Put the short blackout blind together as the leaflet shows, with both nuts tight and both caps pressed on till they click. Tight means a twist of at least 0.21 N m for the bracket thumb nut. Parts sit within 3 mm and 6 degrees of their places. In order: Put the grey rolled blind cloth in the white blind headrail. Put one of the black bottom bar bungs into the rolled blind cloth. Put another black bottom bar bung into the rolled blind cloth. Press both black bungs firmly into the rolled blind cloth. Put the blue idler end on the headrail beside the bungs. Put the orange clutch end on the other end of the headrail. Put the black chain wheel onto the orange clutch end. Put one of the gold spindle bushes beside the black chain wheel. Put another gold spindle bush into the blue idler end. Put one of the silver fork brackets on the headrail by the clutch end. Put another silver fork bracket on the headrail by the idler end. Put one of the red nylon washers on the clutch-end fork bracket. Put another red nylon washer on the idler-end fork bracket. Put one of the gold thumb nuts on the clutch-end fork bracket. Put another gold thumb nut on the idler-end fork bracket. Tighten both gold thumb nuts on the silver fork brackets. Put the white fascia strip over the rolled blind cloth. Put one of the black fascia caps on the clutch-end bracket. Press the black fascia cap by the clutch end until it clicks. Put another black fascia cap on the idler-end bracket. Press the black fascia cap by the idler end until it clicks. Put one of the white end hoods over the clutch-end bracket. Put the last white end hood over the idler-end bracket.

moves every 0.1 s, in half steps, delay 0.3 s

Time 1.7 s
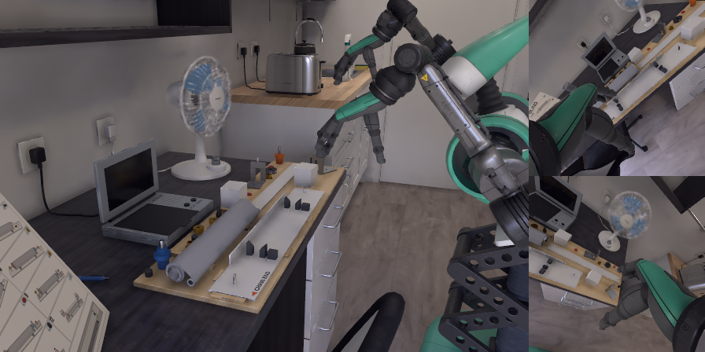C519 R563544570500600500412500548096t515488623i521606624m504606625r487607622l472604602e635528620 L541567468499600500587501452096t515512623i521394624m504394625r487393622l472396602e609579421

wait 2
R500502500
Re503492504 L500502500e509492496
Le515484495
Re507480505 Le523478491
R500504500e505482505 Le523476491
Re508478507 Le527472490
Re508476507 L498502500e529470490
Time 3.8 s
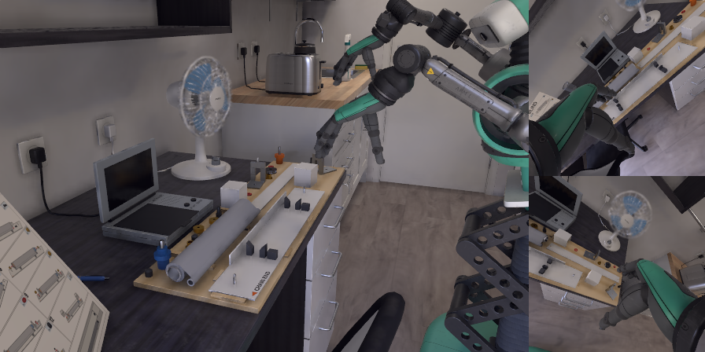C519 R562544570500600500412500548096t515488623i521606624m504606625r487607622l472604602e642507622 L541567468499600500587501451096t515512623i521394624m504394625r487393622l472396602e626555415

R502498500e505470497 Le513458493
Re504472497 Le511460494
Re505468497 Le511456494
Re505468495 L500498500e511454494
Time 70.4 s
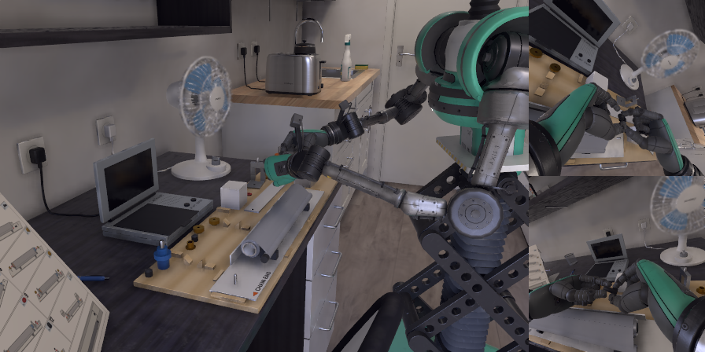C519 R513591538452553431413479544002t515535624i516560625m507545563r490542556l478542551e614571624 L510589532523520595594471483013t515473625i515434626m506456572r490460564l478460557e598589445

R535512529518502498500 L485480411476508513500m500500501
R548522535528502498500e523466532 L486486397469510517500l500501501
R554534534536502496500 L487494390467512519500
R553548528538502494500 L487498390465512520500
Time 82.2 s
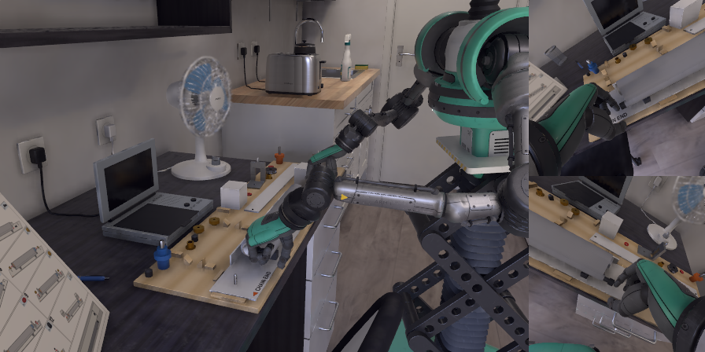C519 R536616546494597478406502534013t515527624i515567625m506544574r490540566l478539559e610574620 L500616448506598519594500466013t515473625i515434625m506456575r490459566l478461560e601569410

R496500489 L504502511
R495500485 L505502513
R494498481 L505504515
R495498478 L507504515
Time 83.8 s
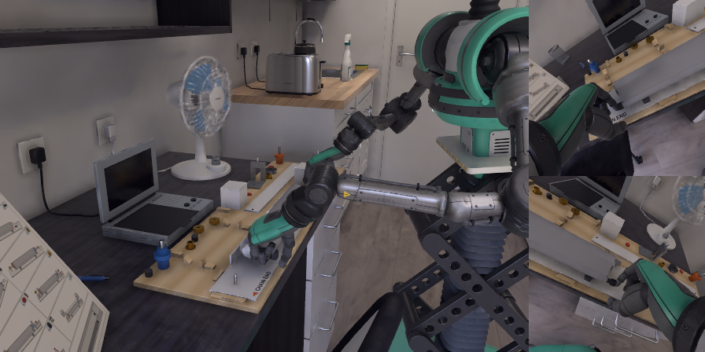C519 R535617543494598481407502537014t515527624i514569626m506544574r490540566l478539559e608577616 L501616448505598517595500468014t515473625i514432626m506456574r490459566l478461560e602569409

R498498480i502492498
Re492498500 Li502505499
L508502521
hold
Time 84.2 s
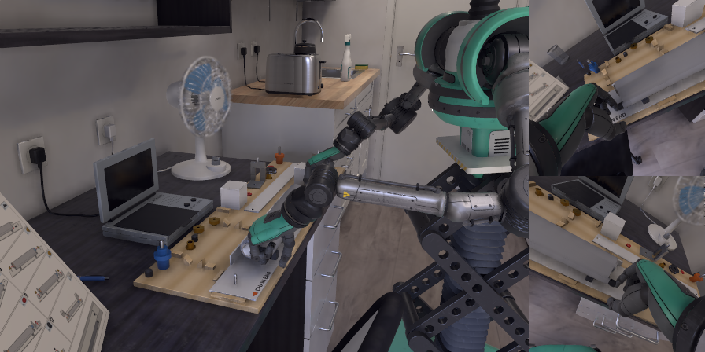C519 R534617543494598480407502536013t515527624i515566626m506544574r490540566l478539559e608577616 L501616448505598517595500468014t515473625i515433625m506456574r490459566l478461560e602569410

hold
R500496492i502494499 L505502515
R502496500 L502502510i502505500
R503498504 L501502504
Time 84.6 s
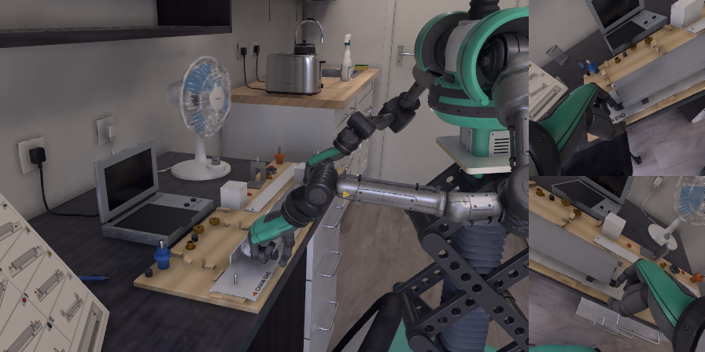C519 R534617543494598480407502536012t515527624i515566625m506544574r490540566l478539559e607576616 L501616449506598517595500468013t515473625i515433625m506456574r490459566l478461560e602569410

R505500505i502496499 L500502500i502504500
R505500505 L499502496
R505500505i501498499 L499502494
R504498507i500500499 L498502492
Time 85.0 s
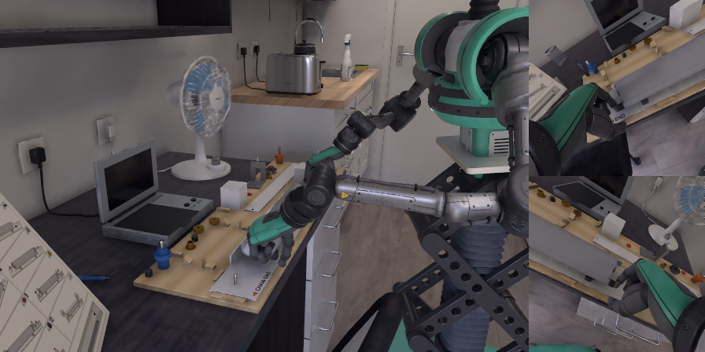C519 R535617544494598479406502535011t515527624i516563625m506544574r490540566l478539559e608576618 L501616449506598518594500466012t515473625i515435626m506456574r490459566l478461560e602569410

R504500511i499502500 L498500488i499499500
R504500509i498504501 Li498496500
Ri498504502
Ri499503501
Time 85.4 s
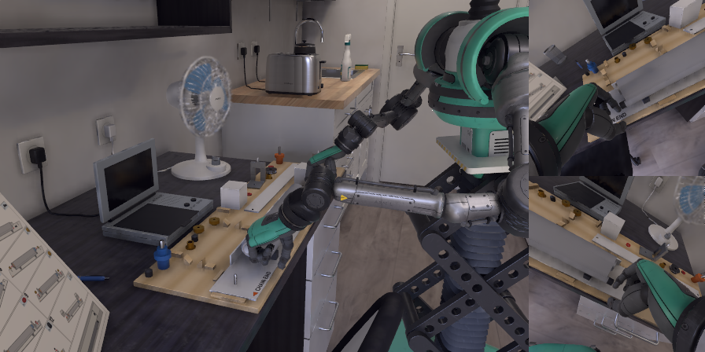C519 R536616545494597478406502534010t515527624i517562624m506544574r490540566l478539559e609575619 L500617448507598519594500466011t515473625i517438625m506456574r490459566l478461560e601569410

hold
hold
R499498494 L501498504
R498498488502500502500 L502498508
R497498486 L504498511
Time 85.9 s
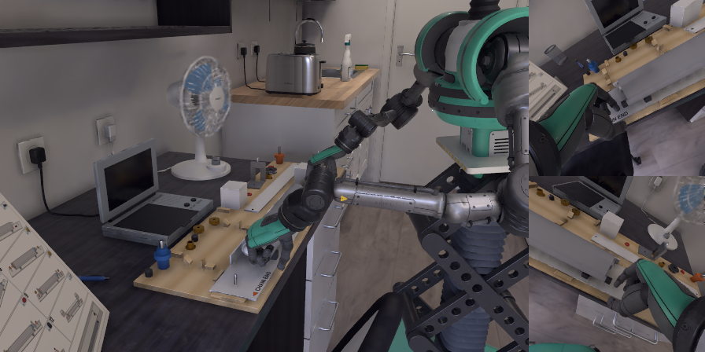C519 R536617546494597478406502534012t515527624i515566625m506544574r490540566l478539559e610574620 L500617447507598519594500466013t515473625i515434625m506456575r490459566l478461560e601568410

R498500488 L504500509
R498500490 L504500509
R498498490 L504500509
R498498490 L506500509
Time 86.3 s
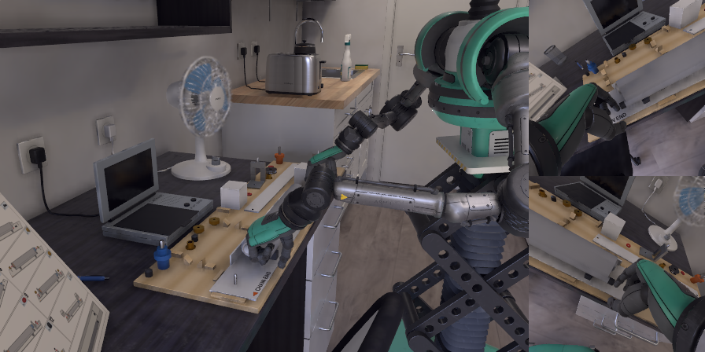C519 R535616544494598479406501534012t515527624i515566625m506544574r490540566l478539559e609575618 L501616448507598519594500466013t515473625i515434625m506456575r490459566l478461560e601569410

R498498488 L506500511
R497498486 L505500513
R497498484 L506502517
R496498480 L506502521
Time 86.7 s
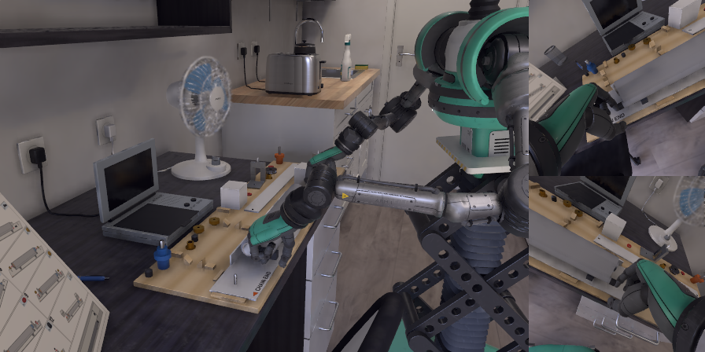C519 R535617543494598480406501534013t515527624i515566625m506544574r490540566l478539559e608576617 L501616449506598518594500466013t515473625i515433625m506456575r490459566l478461560e602569410

R494498479 L509502523i501501500
hold
Li501502500
R496498480i501500500 Li501503500
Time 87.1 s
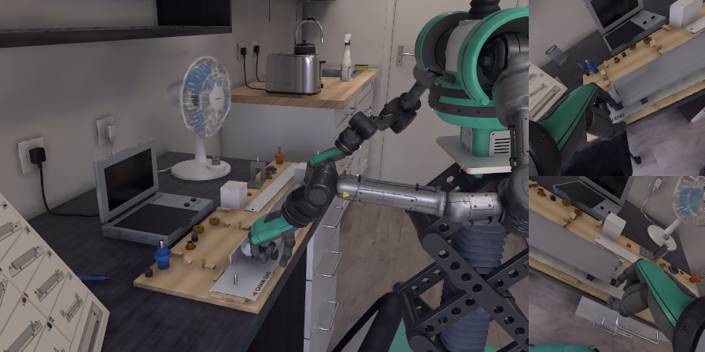C519 R535617542494598481407501536013t515527624i515567625m506544574r490540566l478539559e607577616 L501616449506598517595500467014t515473625i514432625m506456575r490459566l478461560e602569410

Li501504500
Li502504500
hold
Li502505499
hold
Ri501499501 Li502505499
hold
Li502506499
R496498480i502499500
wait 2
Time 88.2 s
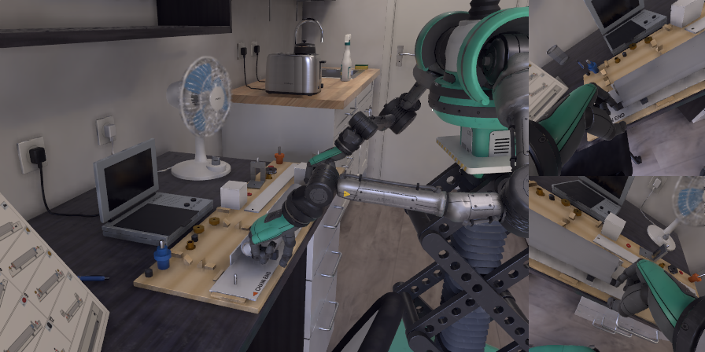C519 R535616542493598482407501536013t515527624i515567626m506544574r490540566l478539559e607577615 L501616449505598517595500468014t515473625i514432626m506456574r490459566l478461560e602569410

Li503507498
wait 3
R497498486 L504502518
R499498494i502498499 L501502512
R500498500 L499502504
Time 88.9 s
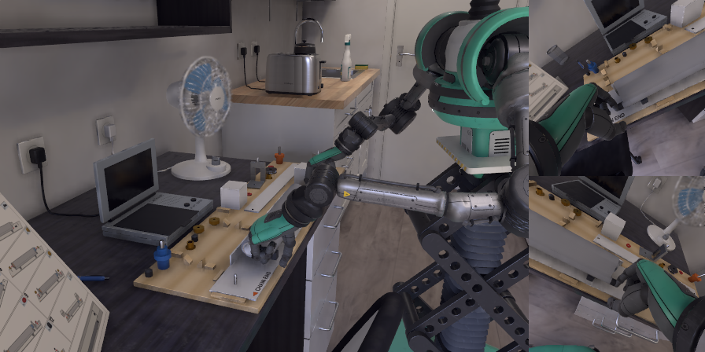C519 R535616542494598482407501536013t515527624i515567626m506544574r490540566l478539559e607577615 L501616449505598517595500468013t515473625i515433625m506456574r490459566l478461560e602569410

R501498504 L500500498i502505500
R503498505i502499500 L499500496
R503500505 L499500496i501503500
R504500509 L498500492i501501500
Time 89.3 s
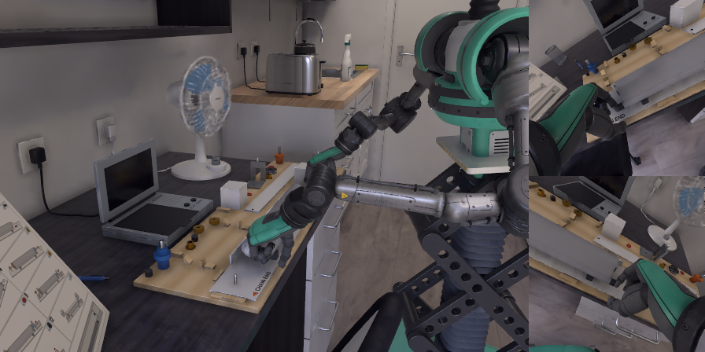C519 R535616543494598480406501535012t515527624i515566625m506544574r490540566l478539559e608577616 L501616449506598518594500467012t515473625i516436624m506456574r490459566l478461560e601569410

R504500511i500500501 L498500488i500499500
R504500509i498501500 Li499498500
Ri498501500 Li498496500
hold
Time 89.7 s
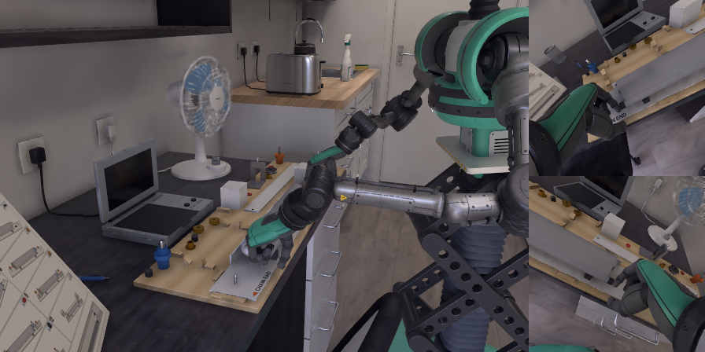C519 R536616544493598480406501534012t515527624i517565625m506544574r490540566l478539559e609576618 L500616447507598519594500466011t515473625i517438625m506456574r490459566l478461560e601569410

hold
hold
hold
hold
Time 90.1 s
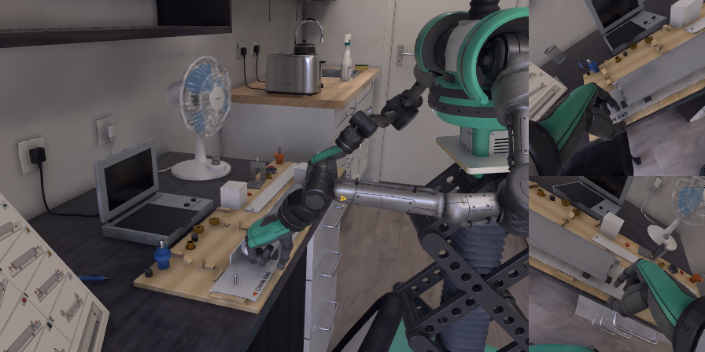C519 R536616545494598479406501534012t515527624i515566625m506544574r490540566l478539559e610575619 L500617447507598519594500466013t515473625i515434625m506456574r490459566l478461560e601568410

R501486504e493492508 L499486496
R501472506e492488510 L499472494
R501464506 L497450495
R501468506 L497432495
R501480504 L499414496
L500404500
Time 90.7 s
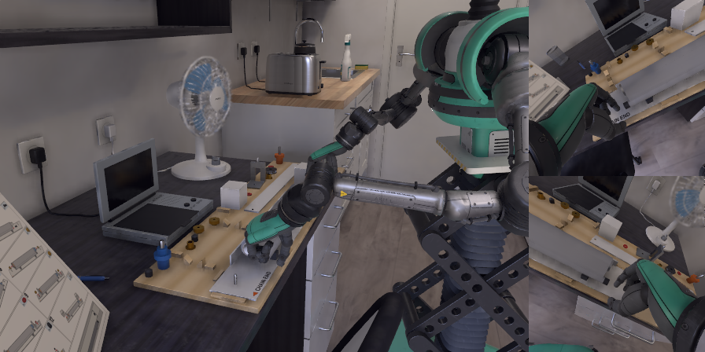C519 R536613546493598479406501534012t515527624i515566625m506544574r490540566l478539559e609574621 L500613446507598519594500466013t515473625i515434625m506456575r490459566l478461560e601568409

L500398502
L500400500
L500416500
L500440500
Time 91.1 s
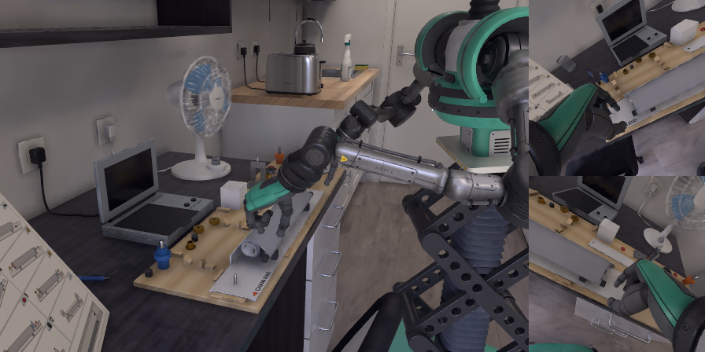C519 R536610547493598479406501534012t515527624i515566625m506544574r490540566l478539559e608573621 L500595446507598519594500466013t515473625i515434625m506456575r490459566l478461560e599562405

L500468502
hold
L500498500
hold
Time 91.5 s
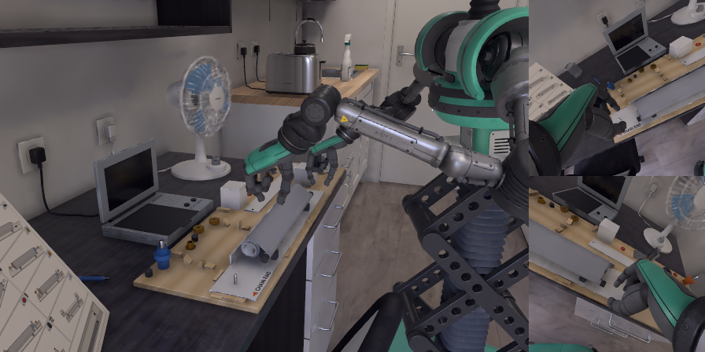C519 R536610547493598479406501534012t515527624i515566625m506544574r490540566l478539559e608573621 L500580445507598518594500466013t515473625i515434625m506456575r490459566l478461560e596557403

hold
hold
B501503502
B503512510
R500498500 B507526520
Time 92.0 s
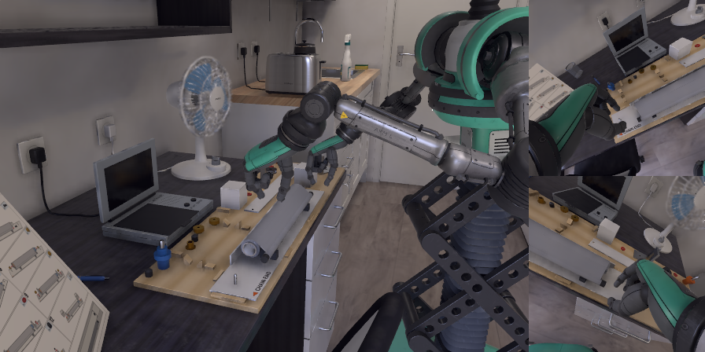C519 R536610547494598479406501534012t515527624i515566625m506544574r490540566l478539559e608573621 L500579446507598519594500466013t515473625i515434625m506456575r490459566l478461560e595557403

R499498494 L498504492 B510541531
B513552539
B514559544
B515561546
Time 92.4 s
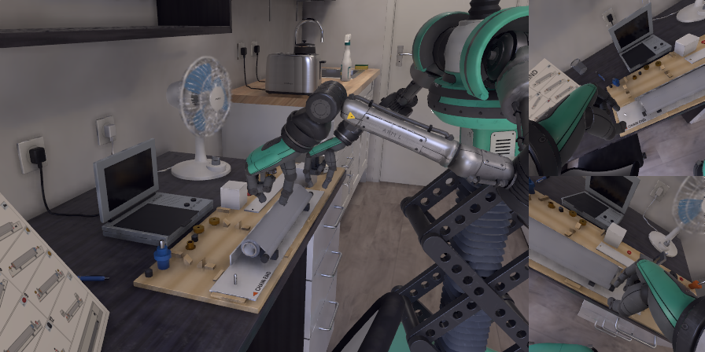C519 R533609538494597478405501530012t515527624i515566625m506544574r490540566l478539559e604573616 L500578436506598518595500469013t515473625i515434625m506456575r490459566l478461560e597557397

B515560546
B514556543
B512548537
B509537529
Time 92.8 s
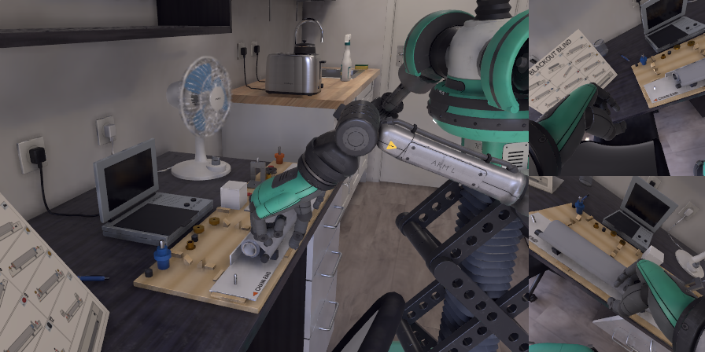C519 R523610500497598479402501518012t515527624i515566625m506544574r490540566l478539559e585573590 L504580394504598520598500482013t515473625i515434625m506456575r490459566l478461560e604557371

B506523519
B503510508
hold
hold
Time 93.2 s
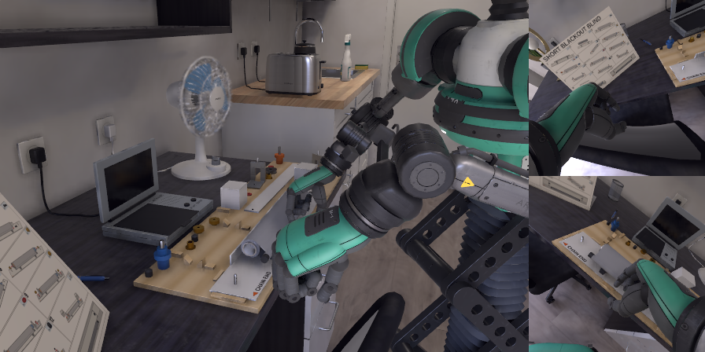C519 R519610471499598479400501508012t515527624i515566625m506544574r490540566l478539559e570573564 L510580363502598520600500491013t515473625i515434625m506456575r490459566l478461560e613557349

hold
hold
R499498496t501498500i500502500 B500500500
R489492498505496503500t501493500i500508500
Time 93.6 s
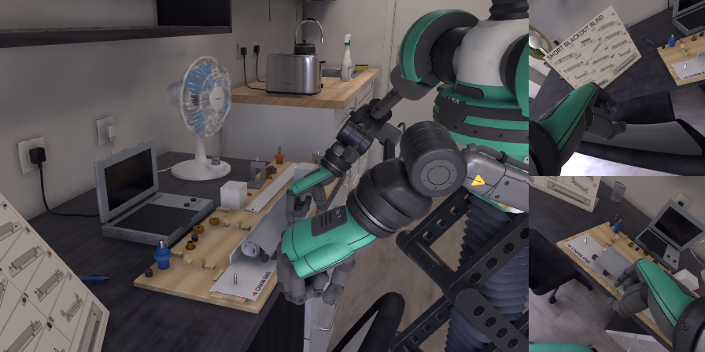C519 R519610471499598478400501507012t515527624i515566625m506544574r490540566l478539559e569573561 L511579363502598520600500492013t515473625i515434625m506456575r490459566l478461560e615557347

R476484501509490506500t500488500i500512500
R461474498516482509500
R447468493522476510500
R438466488525474513500
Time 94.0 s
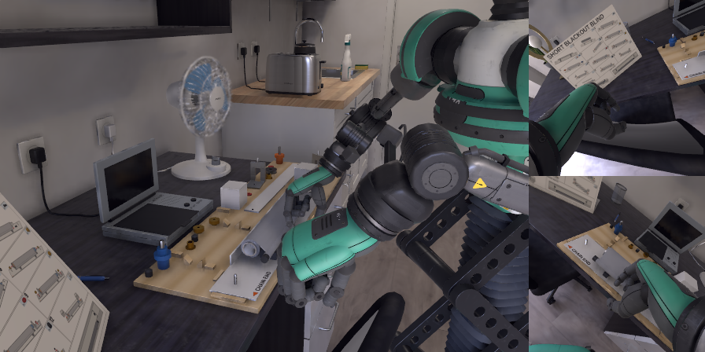C519 R518609470498598481400499506019t515523624i515571625m506544574r490540566l478539559e568573561 L511579363502598520600500492013t515473625i515434625m506456575r490459566l478461560e615557347

R436468489525474513500
R436472489523474513500
R434476487523474513500e456476477
R434480485523474513500
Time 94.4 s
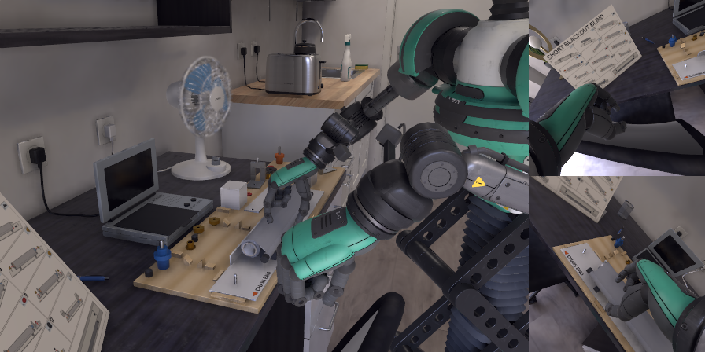C519 R507602469492600495401492488031t515515624i515578625m506544574r490540566l478539559e560570557 L511579363502598520600500492013t515473625i515434625m506456575r490459566l478461560e615557347

R434482485525474513500
R435488483525474513500
R433492481524474515500
R433496481524474515500
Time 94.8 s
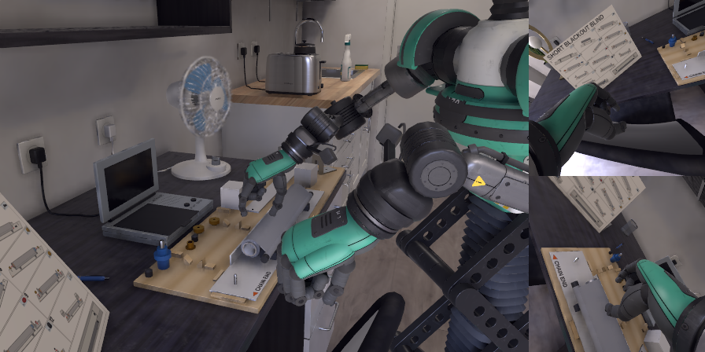C519 R493598467483598510406487468031t515515624i515578625m506544574r490540566l478539559e552566552 L511579363502598520600500492013t515473625i515434625m506456575r490459566l478461560e615557347

R433498483523474513500
R433502481523474513500
R433506481523474513500e474478473
R435512483523474513500e476478472
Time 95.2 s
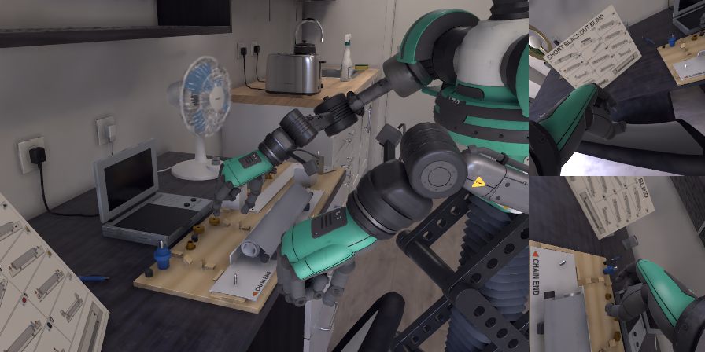C519 R478596463470593523415485449031t515515624i515578625m506544574r490540566l478539559e545562546 L511579363502598520600500492013t515473625i515434625m506456575r490459566l478461560e615557347

R435514483523474513500
R436520485523472513500
R437524485523472513500
R440530486523474513500
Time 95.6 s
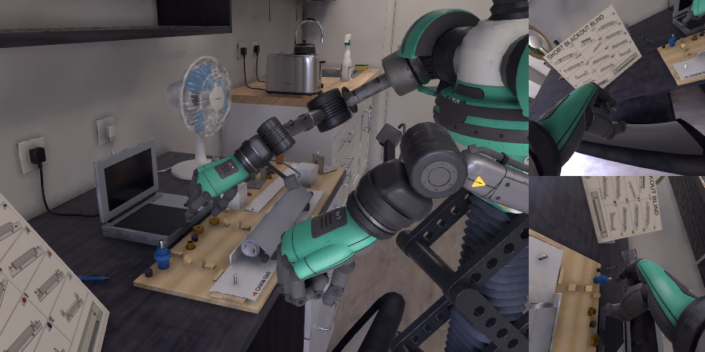C519 R464598460457584532428489432031t515515624i515578625m506544574r490540566l478539559e540558539 L511579363502598520600500492013t515473625i515434625m506456575r490459566l478461560e615557347

R445530489523476513500
R456526493519480510500
R471520496512486508500
R485512499505492505500
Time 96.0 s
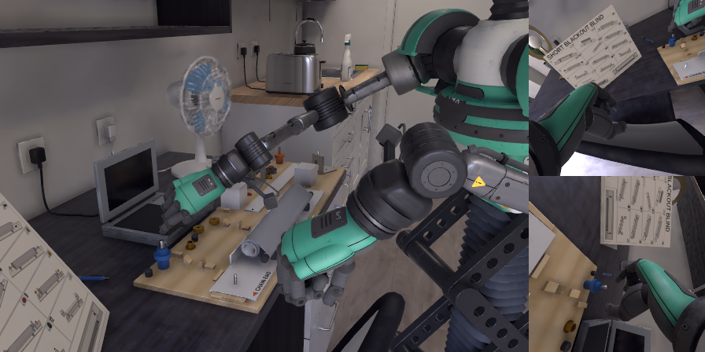C519 R450602456443574536443496418031t515515624i515578625m506544574r490540566l478539559e536556532 L511579363502598520600500492013t515473625i515434625m506456575r490459566l478461560e615557347

hold
hold
hold
hold
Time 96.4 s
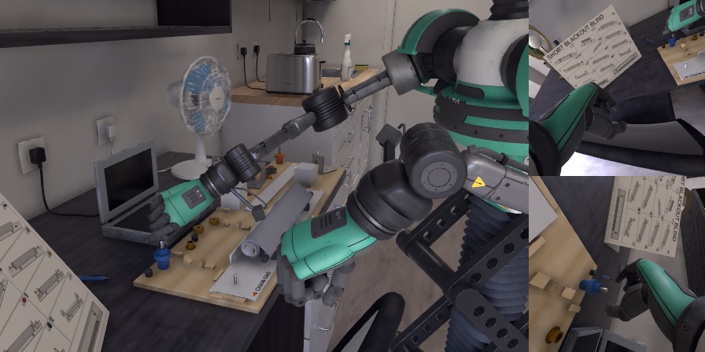C519 R444605456436568537450500413031t515515624i515578625m506544574r490540566l478539559e535555527 L511579363502598520600500492013t515473625i515434625m506456575r490459566l478461560e615557347

R502510502
R502520502
R502534502
R502542500
R502544502
